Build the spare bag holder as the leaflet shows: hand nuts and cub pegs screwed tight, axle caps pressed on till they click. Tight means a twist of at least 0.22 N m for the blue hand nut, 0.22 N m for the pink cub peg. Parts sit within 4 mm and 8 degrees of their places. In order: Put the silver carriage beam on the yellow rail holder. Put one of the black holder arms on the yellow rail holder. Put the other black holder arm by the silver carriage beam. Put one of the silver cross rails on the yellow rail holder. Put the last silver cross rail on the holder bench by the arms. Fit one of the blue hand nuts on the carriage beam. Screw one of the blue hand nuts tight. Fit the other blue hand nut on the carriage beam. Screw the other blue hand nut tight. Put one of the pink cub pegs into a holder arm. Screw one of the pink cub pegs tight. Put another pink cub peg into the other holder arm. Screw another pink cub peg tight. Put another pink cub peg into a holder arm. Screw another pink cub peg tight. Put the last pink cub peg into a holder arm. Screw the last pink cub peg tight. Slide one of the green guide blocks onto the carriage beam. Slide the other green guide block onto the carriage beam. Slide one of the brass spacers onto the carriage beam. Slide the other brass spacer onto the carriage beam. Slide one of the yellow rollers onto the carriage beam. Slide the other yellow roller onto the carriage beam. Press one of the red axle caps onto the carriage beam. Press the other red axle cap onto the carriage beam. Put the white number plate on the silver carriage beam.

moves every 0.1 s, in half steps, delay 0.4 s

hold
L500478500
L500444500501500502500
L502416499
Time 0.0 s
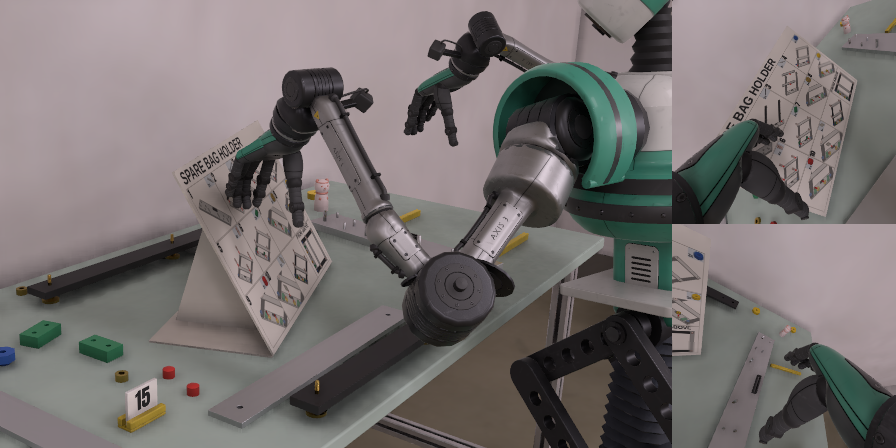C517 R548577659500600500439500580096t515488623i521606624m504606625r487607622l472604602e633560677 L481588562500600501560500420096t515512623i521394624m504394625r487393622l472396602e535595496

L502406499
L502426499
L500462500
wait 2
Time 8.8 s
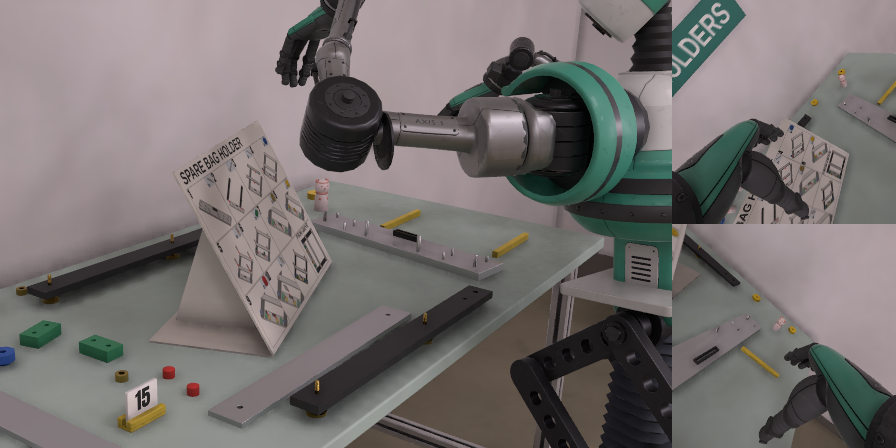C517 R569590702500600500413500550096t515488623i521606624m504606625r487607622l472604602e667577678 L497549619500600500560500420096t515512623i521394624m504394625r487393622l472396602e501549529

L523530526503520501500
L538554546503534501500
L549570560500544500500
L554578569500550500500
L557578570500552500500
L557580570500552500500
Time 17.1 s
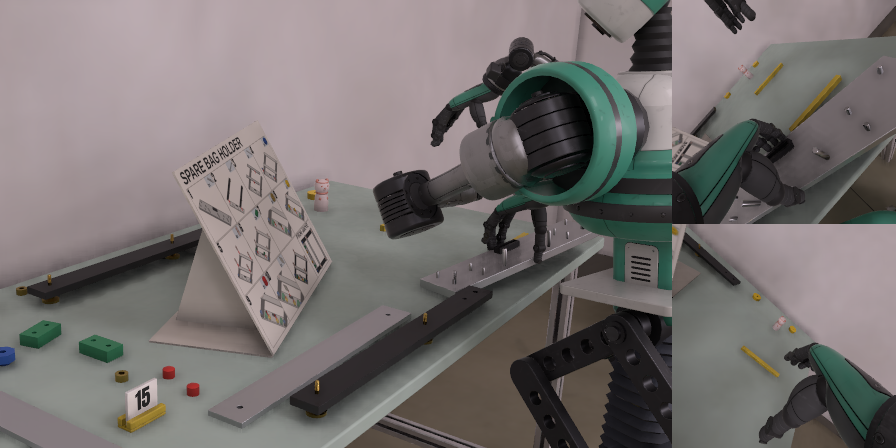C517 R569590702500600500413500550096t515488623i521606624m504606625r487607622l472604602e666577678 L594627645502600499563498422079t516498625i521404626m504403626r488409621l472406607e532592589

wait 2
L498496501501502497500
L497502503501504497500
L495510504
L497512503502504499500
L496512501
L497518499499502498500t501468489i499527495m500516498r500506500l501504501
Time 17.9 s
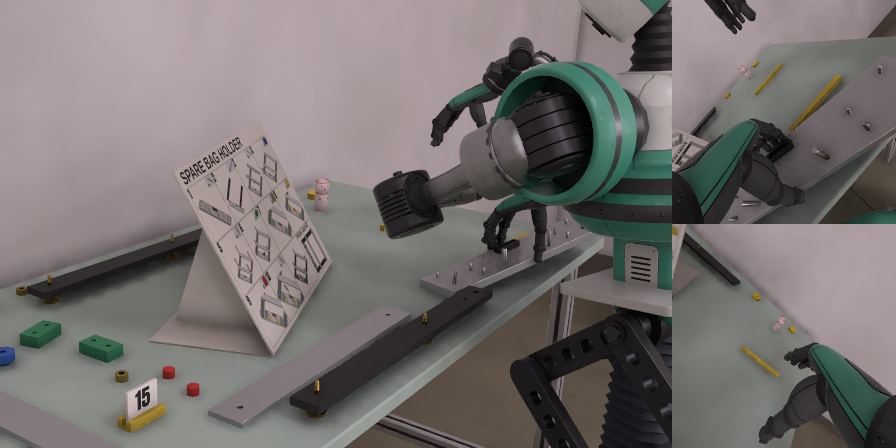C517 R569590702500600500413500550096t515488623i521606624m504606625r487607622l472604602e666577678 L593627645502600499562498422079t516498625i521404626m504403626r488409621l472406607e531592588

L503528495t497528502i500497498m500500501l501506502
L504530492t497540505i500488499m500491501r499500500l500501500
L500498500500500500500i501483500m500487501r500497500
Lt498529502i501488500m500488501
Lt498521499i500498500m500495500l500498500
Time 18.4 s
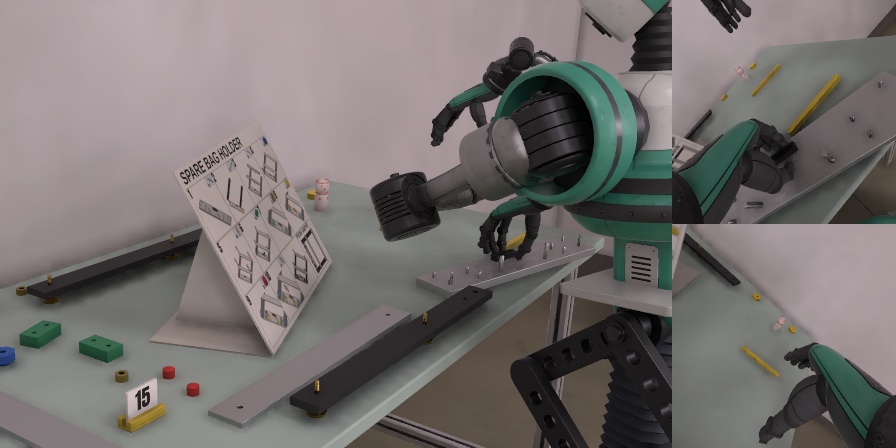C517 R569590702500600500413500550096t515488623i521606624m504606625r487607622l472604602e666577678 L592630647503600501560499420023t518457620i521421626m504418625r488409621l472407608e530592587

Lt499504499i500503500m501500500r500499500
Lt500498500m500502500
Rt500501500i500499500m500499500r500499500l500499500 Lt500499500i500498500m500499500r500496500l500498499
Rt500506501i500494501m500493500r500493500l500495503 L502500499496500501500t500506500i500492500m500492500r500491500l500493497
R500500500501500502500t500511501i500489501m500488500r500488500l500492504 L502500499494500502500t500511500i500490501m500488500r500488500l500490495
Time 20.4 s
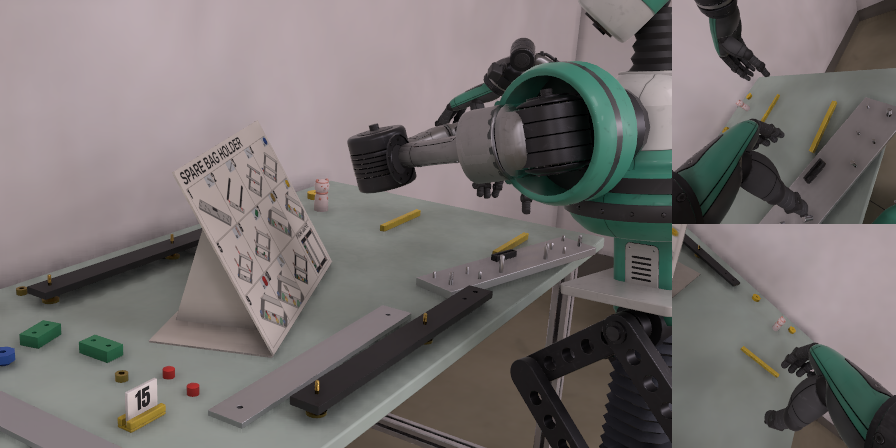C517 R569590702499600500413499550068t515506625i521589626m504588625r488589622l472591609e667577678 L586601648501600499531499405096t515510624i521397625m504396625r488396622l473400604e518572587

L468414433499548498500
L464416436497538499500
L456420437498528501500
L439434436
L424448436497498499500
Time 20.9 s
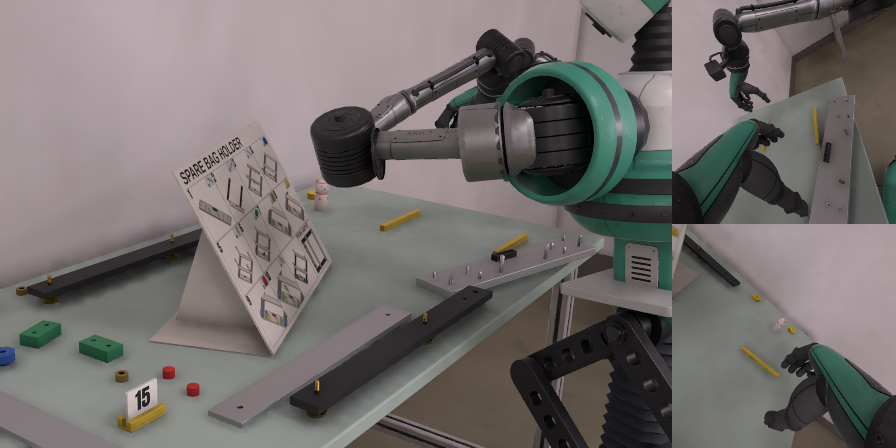C517 R569590702499600501413499550068t515505625i521588626m504588625r488589622l472591609e667577678 L575579635500600501479501402096t515510624i521397625m504396625r488396622l473400604e505564565

L412460438497486499500
L407468440497480499500
L404476443497474499500
L402480444497470499500
L402482444498468501500
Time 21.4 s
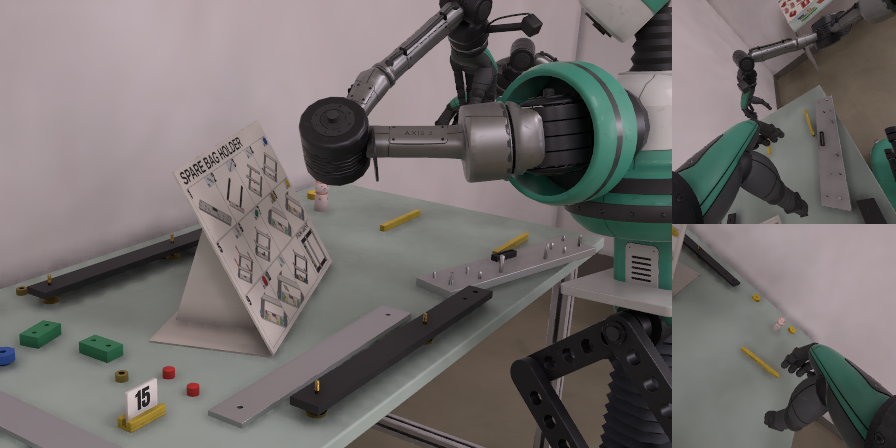C517 R569590702499600500413499550068t515505625i521588626m504588625r488589622l472591609e667577678 L562561619500600501460501408096t515510624i521397625m504396625r488396622l473400604e500558546

L402482444498468501500
L400482444498468501500
L400482444498468501500
L402482444501468502500
L401482442501468502500e561462436
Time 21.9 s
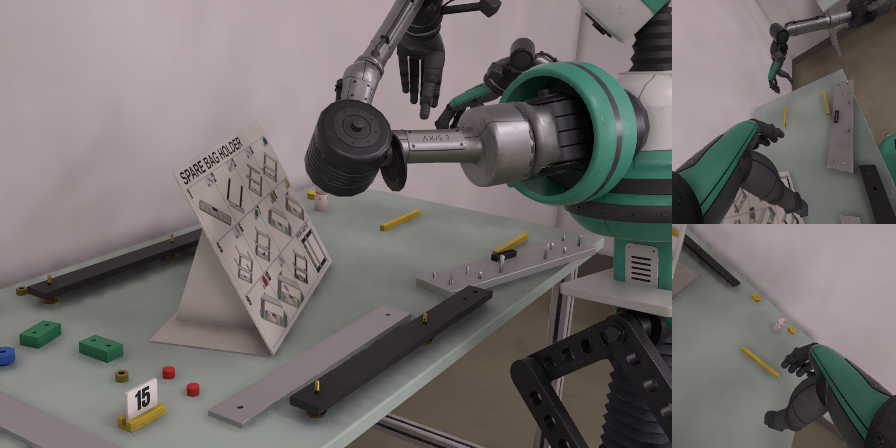C517 R569590702499600500413499550068t515505625i521588626m504588625r488589622l472591609e667577678 L538554605501600501481501402096t515510624i521397625m504396625r488396622l473400604e505554517

L401482442501468502500
L402482444498468501500
L402484444498468501500
L402484444498468501500
L404484443501468502500
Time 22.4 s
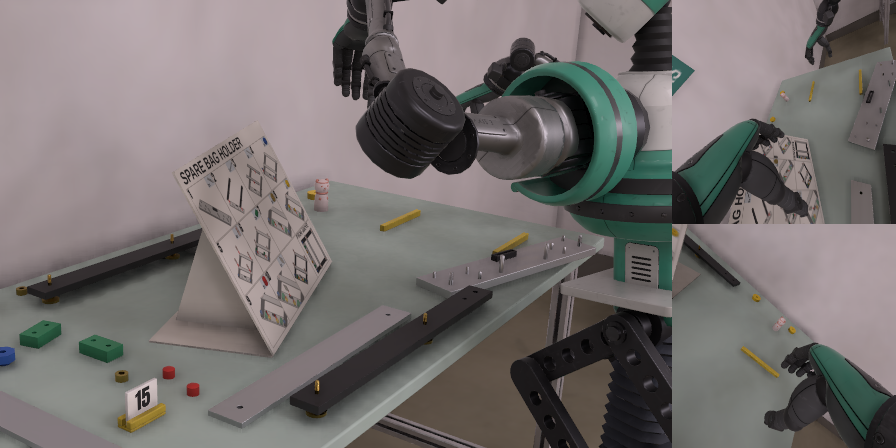C517 R569590702499600501413499550068t515505625i521588626m504588625r488589622l472591609e667577678 L510549590500600501512501401096t515510624i521397625m504396625r488396622l473400604e523540491

L404482445501468502500
L404482445498468501500
L403482448498470501500
L419486459498474501500
L444490470499482503500
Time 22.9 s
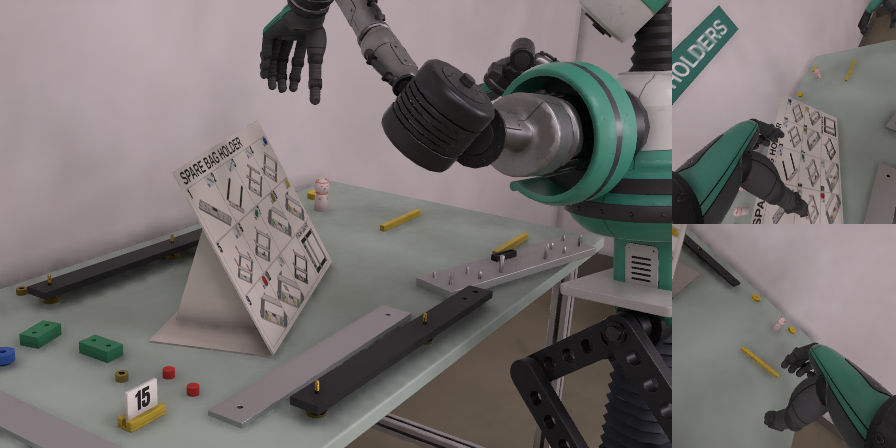C517 R569590702499600501413499550068t515505625i521588626m504588625r488589622l472591609e667577678 L487546578500600501536501407096t515510624i521397625m504396625r488396622l473400604e527538488

L470496485499490503500
hold
hold
L502498499500500500500
L500498500
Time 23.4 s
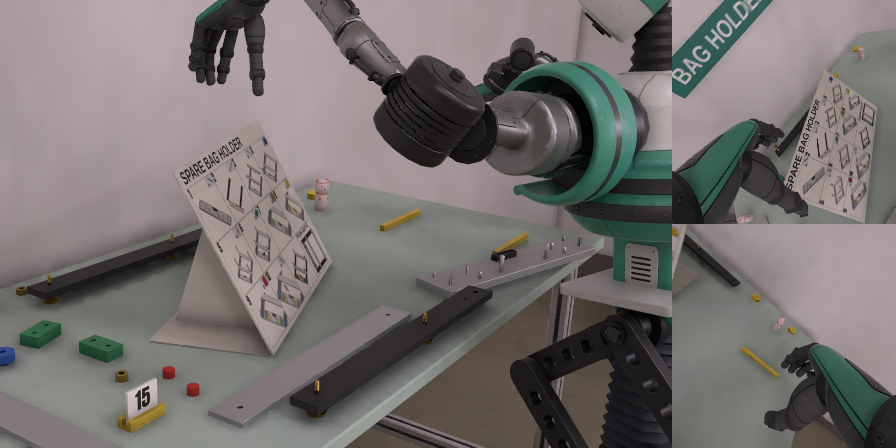C517 R569590702499600501413499550068t515505625i521588626m504588625r488589622l472591609e667577678 L465542566500600501558501419096t515510624i521397625m504396625r488396622l473400604e524537490

R500508500e493518498 L499508503e497510503
R498526501497500499500e484548495 L499524503e495526504
R498542501e478572497 L499538503e497540505
R498540501e479576499 L499538503e499542504
R502524499e480562498 L502526499e501534504
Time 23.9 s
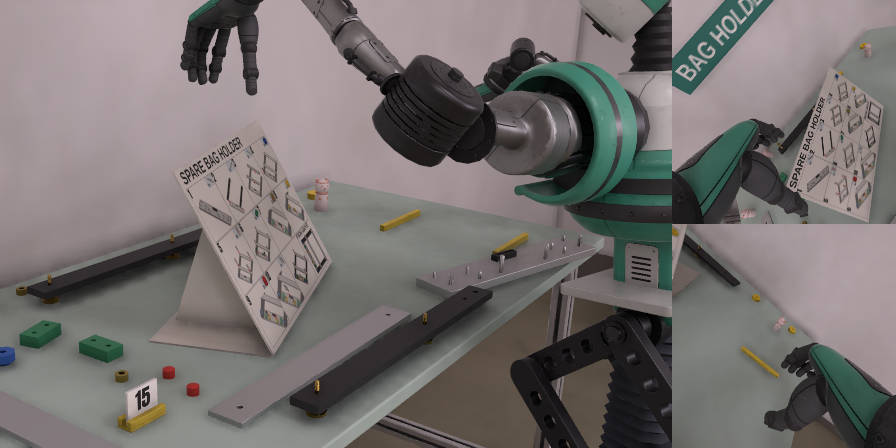C517 R569590702499600501413499550068t515505625i521588626m504588625r488589622l472591609e667577678 L464541566499600500559501419096t515510624i521397625m504396625r488396622l473400604e524537491

R502502499503500501500e484534497
L504496494
hold
hold
R500502500
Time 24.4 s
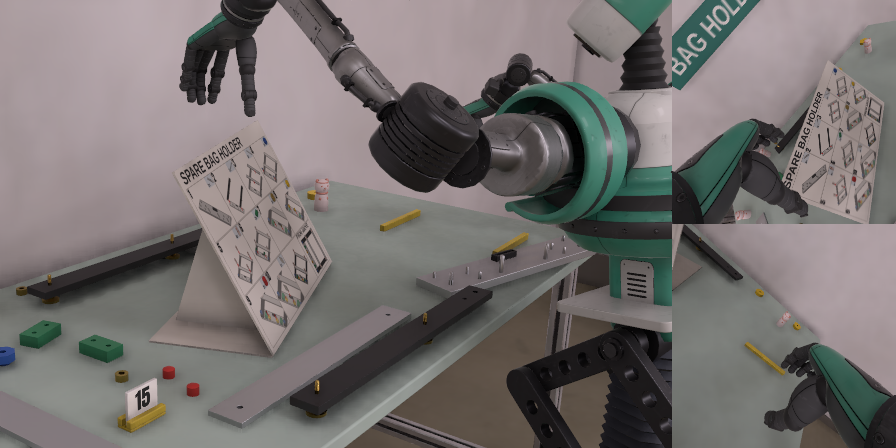C517 R569598702500600499413500550068t515505625i521588626m504588625r488589622l472591609e662594677 L464549566500600500559500419096t515510624i521397625m504396625r488396622l473400604e524546492

B499501502
B493505512
B483512528
B473518544
B465523556
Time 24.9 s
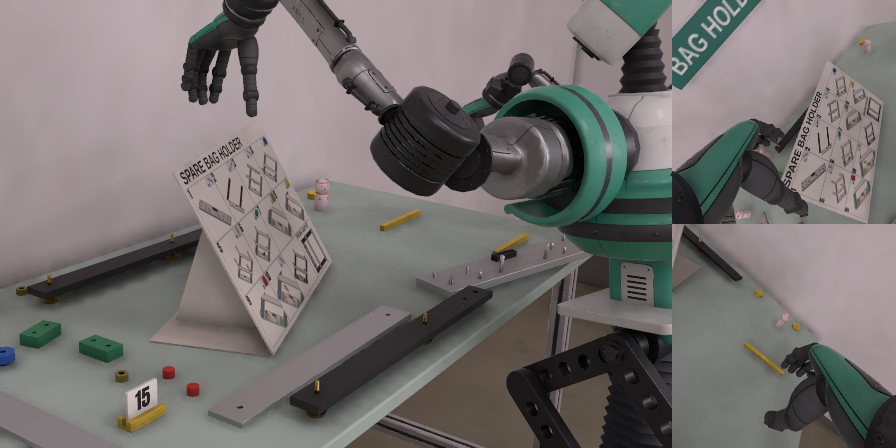C517 R569597702499600500413499550068t515505625i521588626m504588625r488589622l472591609e661594677 L464549566499600500559501419096t515510624i521397625m504396625r488396622l473400604e524546491

B461526564
B460526565
B464523559
B470519548
B480514533
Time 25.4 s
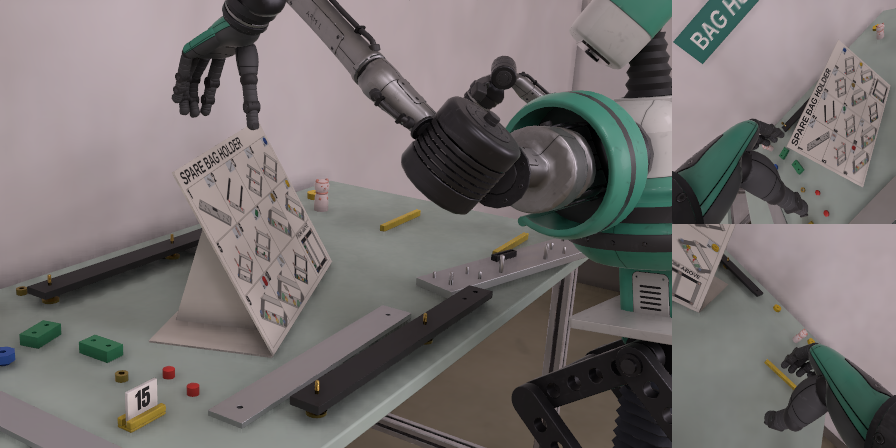C517 R555597683499600500408499540068t515505625i521588626m504588625r488589622l472591609e650594669 L466549536500600500567500426096t515510624i521397625m504396625r488396622l473400604e534546469

B490507516
hold
hold
hold
hold
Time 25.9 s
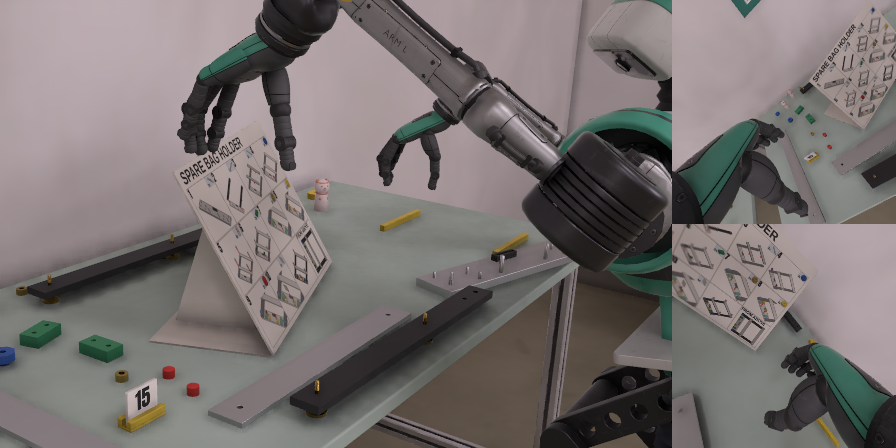C517 R537597646499600501402499521068t515505625i521588626m504588625r488589622l472591609e632594651 L477549485499600501580501440096t515510624i521397625m504396625r488396622l473400604e557546432

hold
hold
hold
hold
hold
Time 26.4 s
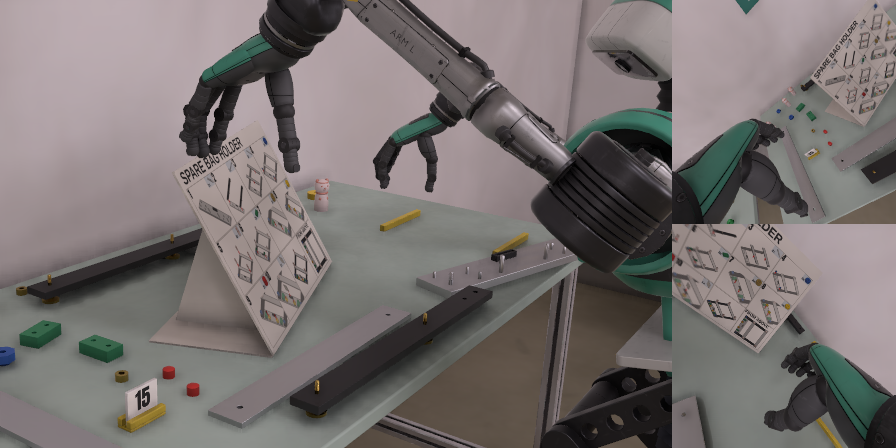C517 R536597647499600500402499521068t515505625i521588626m504588625r488589622l472591609e632594651 L477549485499600500580500440096t515510624i521397625m504396625r488396622l473400604e557546433

hold
R500502478500502500500
R498504454500506500500
R493508424500508500500
R491510404500510500500
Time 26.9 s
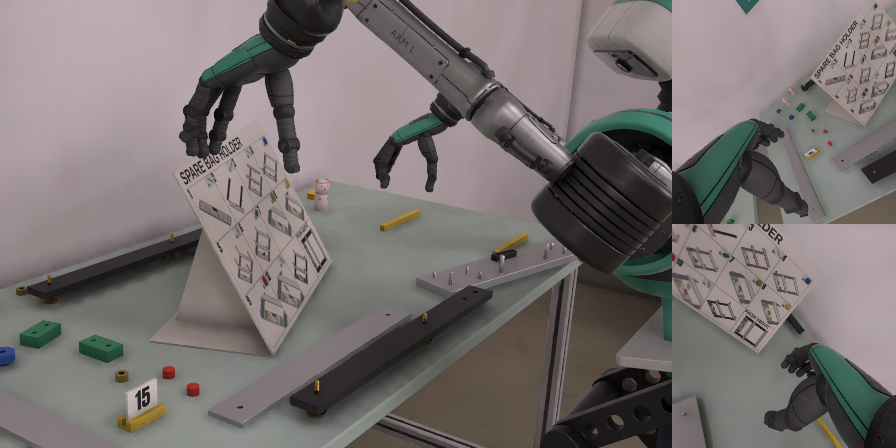C517 R536597647499600500402499521068t515505625i521588626m504588625r488589622l472591609e632594651 L477549485499600500580500440096t515510624i521397625m504396625r488396622l473400604e557546433

R491512392500512500500
R491512390500512500500
R491512390500512500500
R493512392498512500500
R493512392498512500500
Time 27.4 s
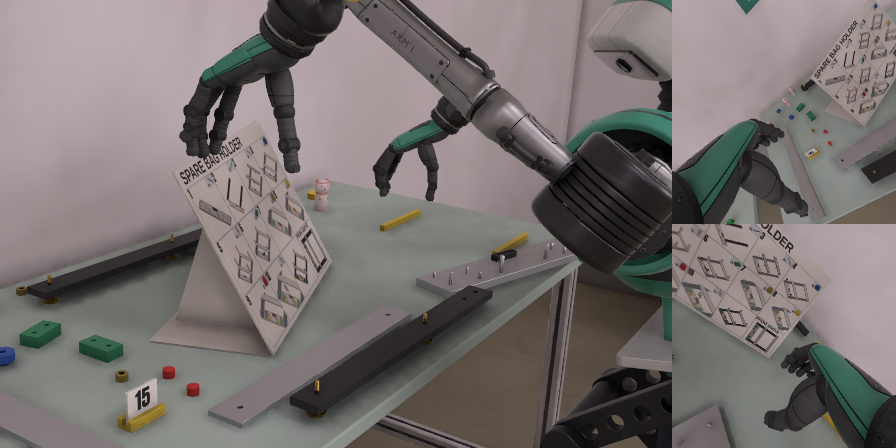C517 R535599633499600500404499526068t515505625i521588626m504588625r488589622l472591609e628596648 L477549485499600500580500440096t515510624i521397625m504396625r488396622l473400604e557546433

R491512392500512498500
R491512390500512498500e437498451
R491510390500512500500e440478461
R493510392500512500500e440458471
R493512392500512500500e436444471
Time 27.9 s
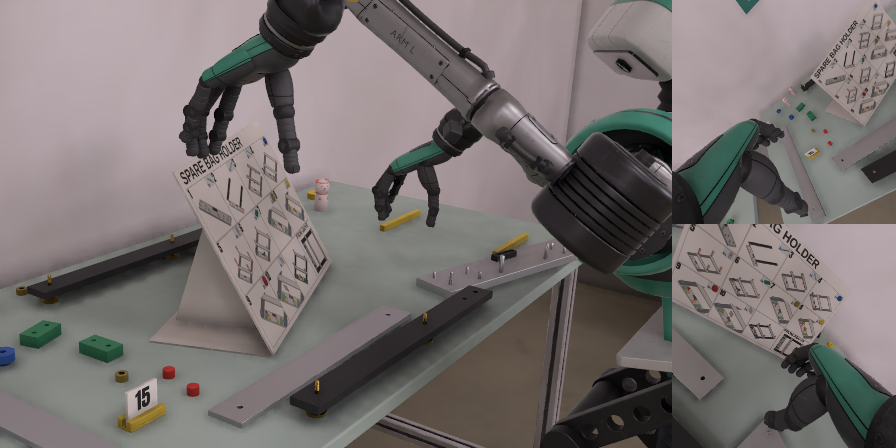C517 R533602605499600499407499537068t515505625i521588626m504588625r488589622l472591609e615600639 L477549485499600500580500440096t515510624i521397625m504396625r488396622l473400604e557546433

R491514392500512500500e436440463
R491516392498512500500e436438453
R493518392498512500500e439438445
R493524396498512500500e445442439
R493530410500510500500e457448440
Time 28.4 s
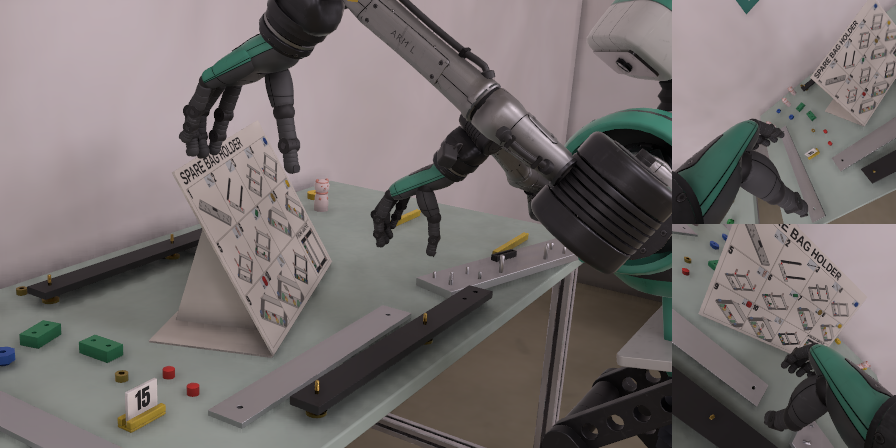C517 R531605577499600500412499547068t515505625i521588626m504588625r488589622l472591609e598593629 L477549485499600500580500440096t515510624i521397625m504396625r488396622l473400604e557545433

R495538430500506500500e471460450
R498540460e486474474
R500538486498502502500e496492494
R500528500
R500516502
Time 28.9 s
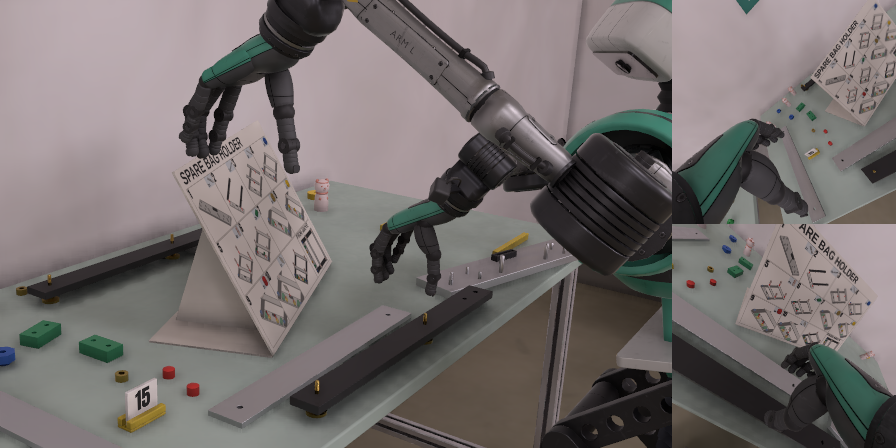C517 R528613550500600501418500557068t515505625i521588626m504588625r488589622l472591609e582576612 L477549485499600500580500440096t515510624i521397625m504396625r488396622l473400604e557546433

R500506500
R502504500
hold
hold
hold
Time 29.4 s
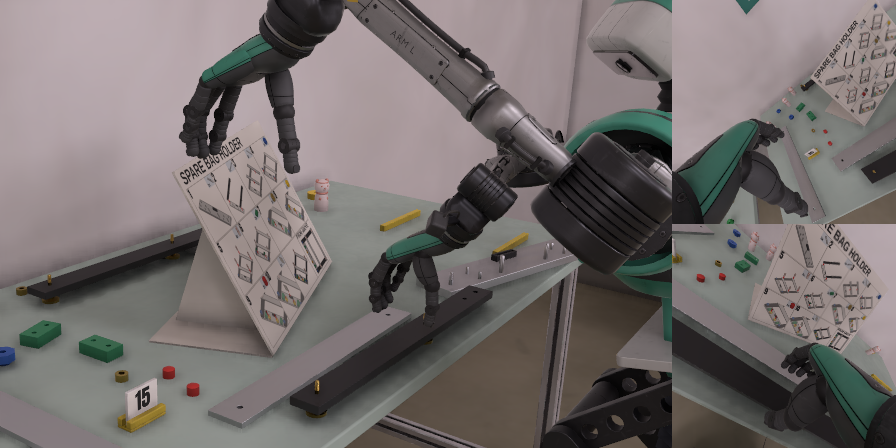C517 R528620546499600500418499558068t515505625i521588626m504588625r488589622l472591609e582576611 L477549485499600500580500440096t515510624i521397625m504396625r488396622l473400604e557546433

R502514500500498498500
R502530498
R502544498
R502546498
R502536500
R500522502
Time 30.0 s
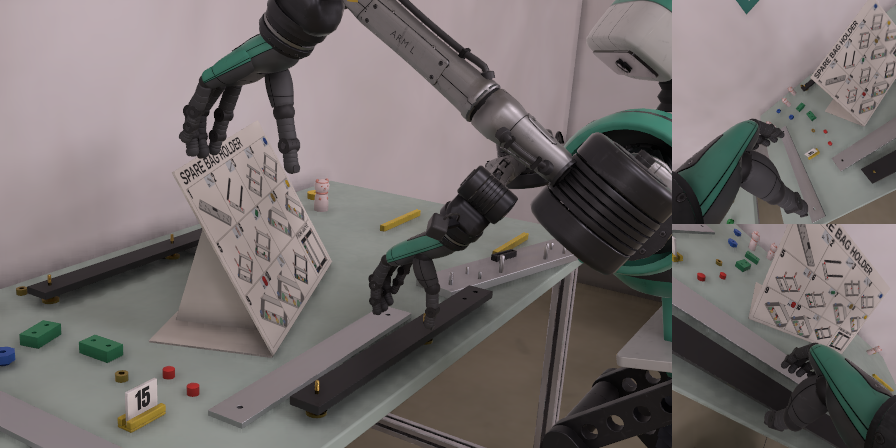C517 R528621546499600500418500557068t515505625i521588626m504588625r488589622l472591609e582576611 L477549485499600500580501440096t515510624i521397625m504396625r488396622l473400604e557546433

R500510500
R500506500
hold
hold
hold
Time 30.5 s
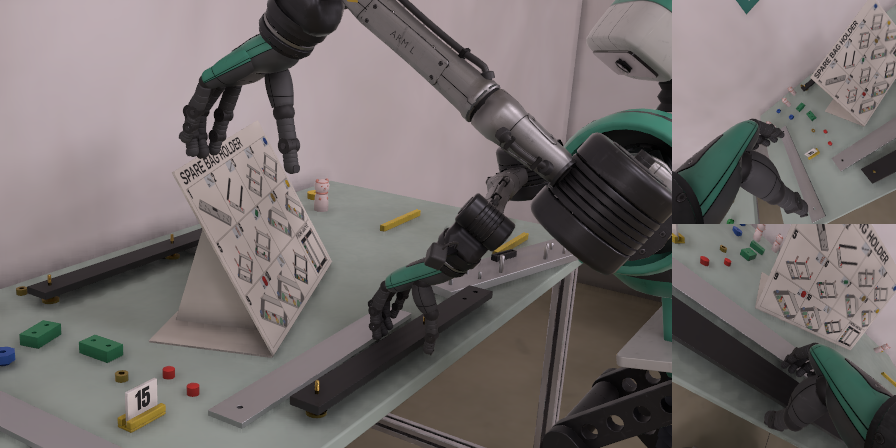C517 R528631546500600500418500557068t515505625i521588626m504588625r488589622l472591609e583581611 L477549485499600500580501440096t515510624i521397625m504396625r488396622l473400604e557546433

Rt500504500i500496500m500494500r500495500l500495501
Rt500510500i500490500m500489500r500489500l500489501
Rt500510500i500490500m500488500r500488500l500489500
Rt500510500i500489500m500488500r500488500l500491499
Rt500509500i500495500m500500499r500495500l500497499
Rt500504500i500494500m500502500r500502500l500495500
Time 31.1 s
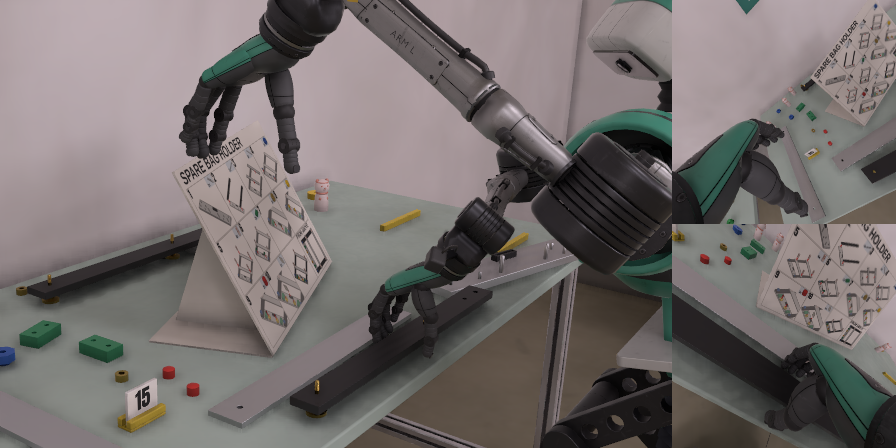C517 R528631546500600500418500557059t515509625i521584626m504583625r488584622l473585610e583581611 L477549485499600500580500440096t515510624i521397625m504396625r488396622l473400604e557546433

Rt500505499i500495499m500497499r500499500l500494500
Rt501520495i500487497m500491499r500497499
Rt503534489i499480494m500488497r500495499
Rt503536488i499479494m500489497r500495499
Ri499479494m500488497l500498500
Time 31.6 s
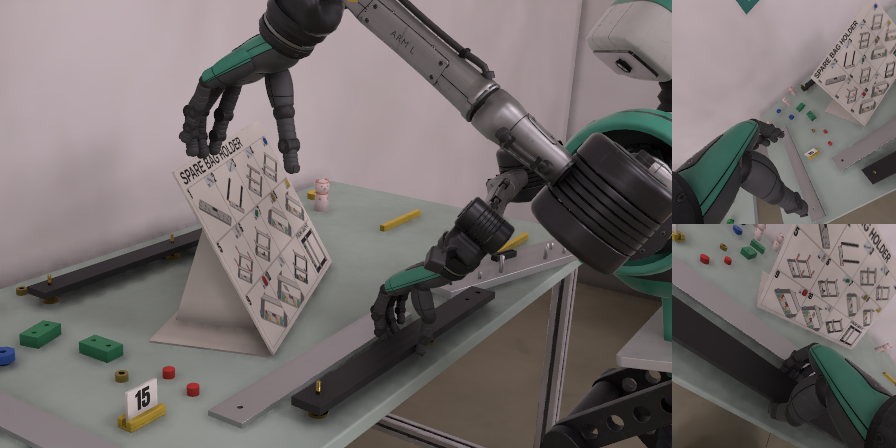C517 R528631546500600500418500557043t515518625i521575626m504577625r488576622l473574609e583581611 L477549485499600500580501440096t515510624i521397625m504396625r488396622l473400604e557546433

Rt503533490i500479495
Rt502530491i500481496m501489498l500498500
Rt502526493i500483497m501490498r500497500
Rt501522494i500486497m500492498
R500496500t501517496i500488497m500493498r500498500
R500492500t500514497i500490498m500494499
R500482500
R500470500t501517497i499490498e496482504
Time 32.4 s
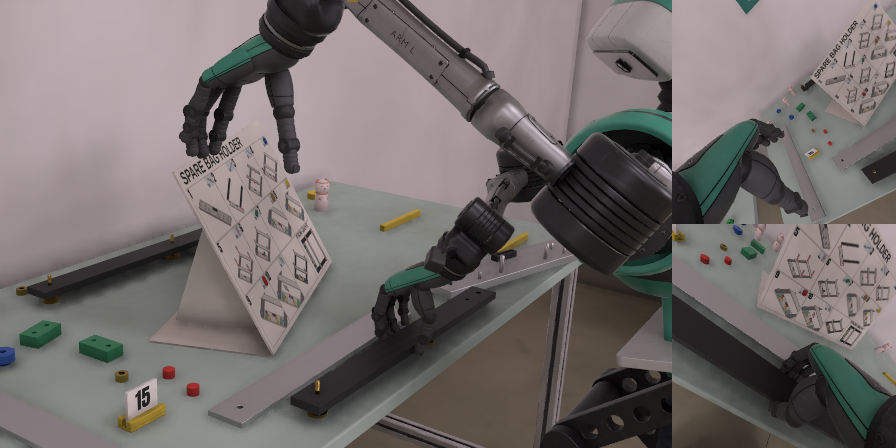C517 R528631546500600500418500557039t515519624i521573626m504574626r487574622l472568609e583581611 L477549485499600500580500440096t515510624i521397625m504396625r488396622l473400604e557546433

R502456502t501519496i499489498m500494498e496476506
R504438508500502500500t501520496r501498499e496472508
R510430530500508500500e500460524
R521434562500518500500e509436550
R531448590500526500500r500499500e519420568
R537464604500532500500e529414572
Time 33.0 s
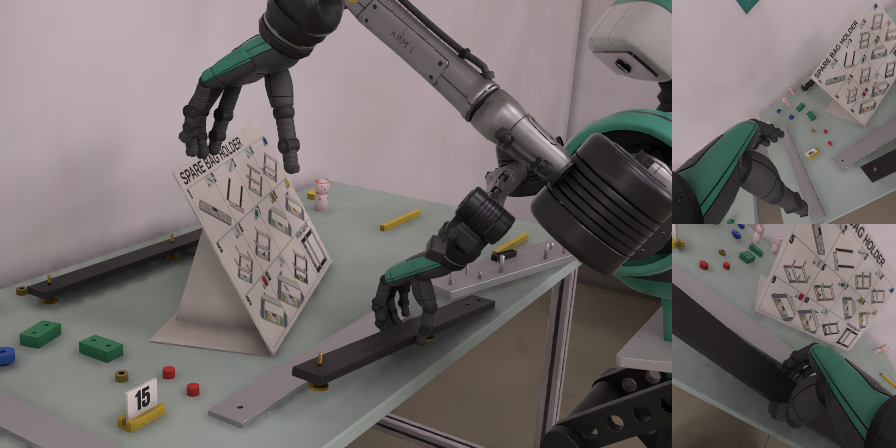C517 R528627546500600500418500557040t515518624i521573626m504573626r487574622l472568609e583578611 L477549485499600500580500440096t515510624i521397625m504396625r488396622l473400604e557546433

R539480610500534498500e539416572
R539488612500534498500e547432568
R539494612500534498500e555446567
R539496612502534498500e557442557
R539498612502534498500e561446553
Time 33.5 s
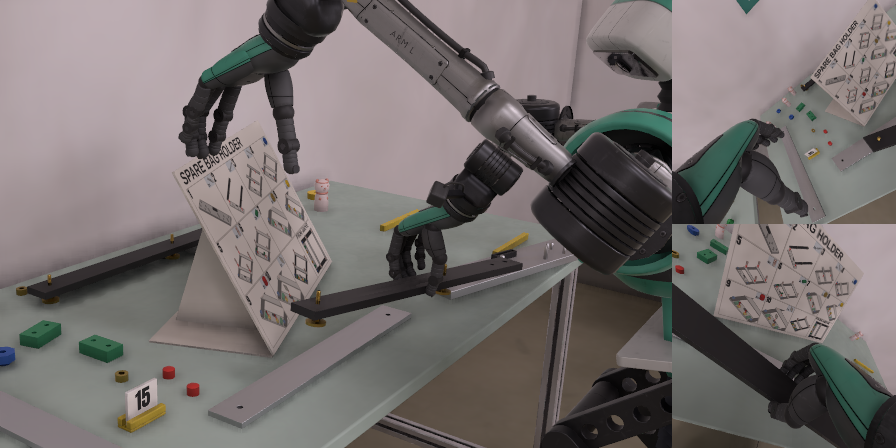C517 R534613562499600499428500570040t516518624i521573626m504573626r488574621l472568609e586563624 L477549485500600500580500440096t515510624i521397625m504396625r488396622l473400604e557546433

R539496612502534498500e565468553
R541498610500534498500e569492555
R539498612500534498500e571500551
R541498610500532498500e572500545
R539496610502532498500e574498541
